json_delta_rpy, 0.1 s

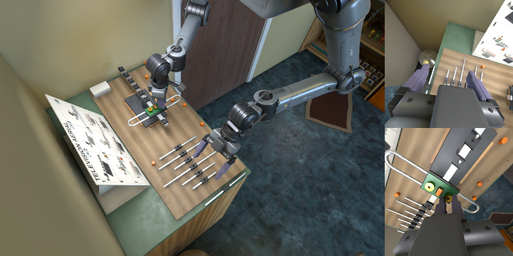R 353 -58 142, 0 0 -100, -65 -76 0, 17. L 372 297 207, 63 11 -76, 17 -98 0, 94. Base. Camera 624 539 967, -32 -43 -84, -84 54 4

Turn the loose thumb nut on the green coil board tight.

{"right": {"grip": 0.34}}
